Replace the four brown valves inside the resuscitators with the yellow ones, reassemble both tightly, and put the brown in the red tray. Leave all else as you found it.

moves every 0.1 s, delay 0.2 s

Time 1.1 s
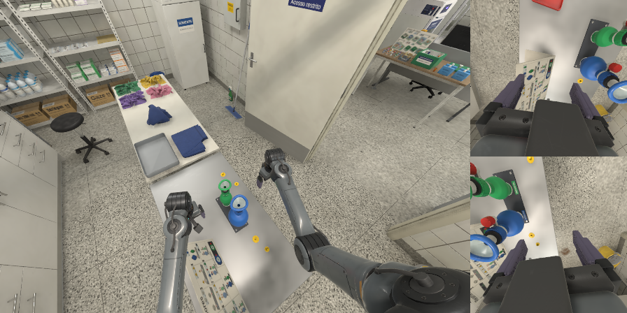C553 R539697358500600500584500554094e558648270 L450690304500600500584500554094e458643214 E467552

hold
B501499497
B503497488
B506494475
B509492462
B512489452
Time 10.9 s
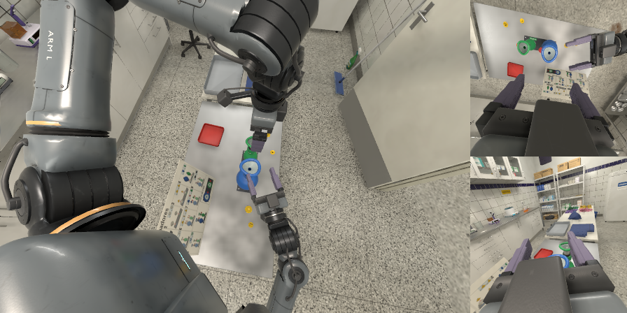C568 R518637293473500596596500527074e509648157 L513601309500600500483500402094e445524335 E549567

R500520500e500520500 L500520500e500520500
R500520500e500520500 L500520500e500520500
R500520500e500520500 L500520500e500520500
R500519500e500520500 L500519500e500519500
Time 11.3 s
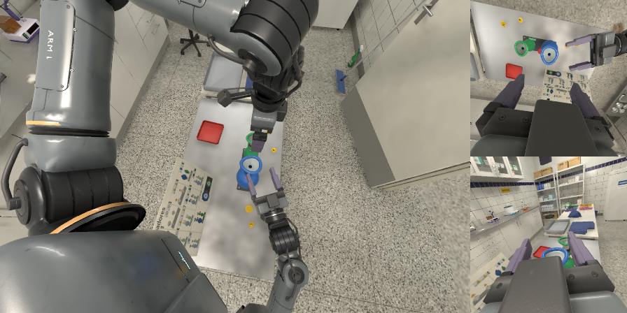C568 R518637293473500596596500527074e509649157 L513601309500600500483500402094e445525335 E549567

R500519500e500520500 L500519500e500519500
R500519500e500520500 L500519500e500519500
R500521500e500520500 L500521500e500521500
R500521500e500520500 L500521500e500521500
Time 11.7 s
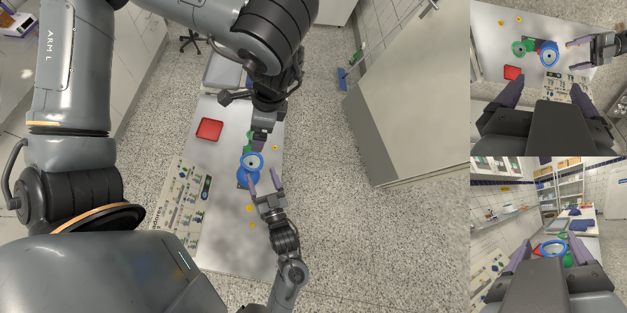C568 R518637293473500596596500527074e509648158 L513601309500600500483500402094e445524335 E549567

R500520500e500520500 L500520500e500520500
R500518500e500520500 L500518500e500519500
R500520500e500520500 L500520500e500520500
R500520500e500520500 L500520500e500520500
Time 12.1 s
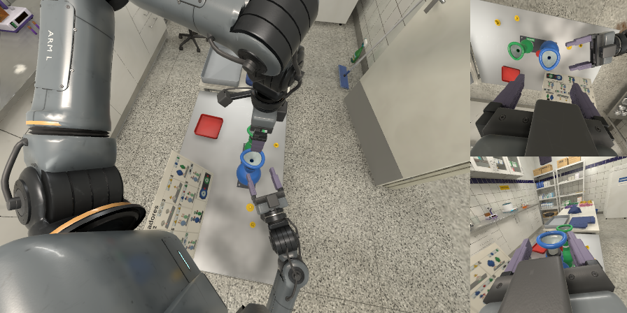C568 R518637293473500596596500527074e509649158 L513601309500600500483500402094e445525335 E549567

R500520500e500520500 L500520500e500520500
R500520500e500520500 L500520500e500520500
R500520500e500520500 L500520500e500520500
R500520500e500520500 L500520500e500520500
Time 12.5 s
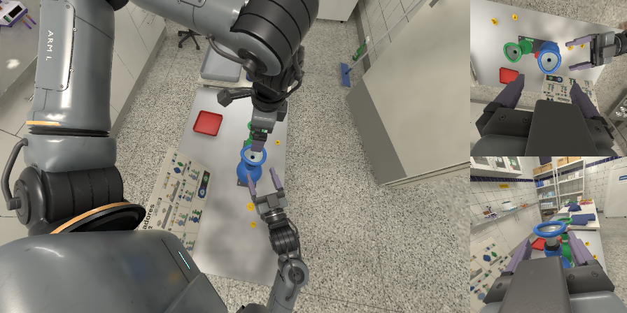C568 R518637293473500596596500527074e509649158 L514601309500600500483500402094e445525335 E549567

R500519500e500520500 L500519500e500520500
R500520500e500520500 L500520500e500520500
R500520500e500520500 L500520500e500520500
R500520500e500520500 L500520500e500520500
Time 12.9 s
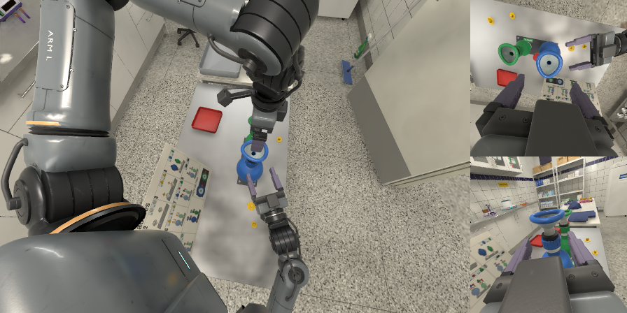C568 R518637293473500596596500527074e509649158 L514601309500600500483500402094e445525335 E549567

R500519500e500520500 L500519500e500519500
R500519500e500520500 L500519500e500519500
R500519500e500520501 L500519500e500519500
R500517500e500520501 L500517500e499518499
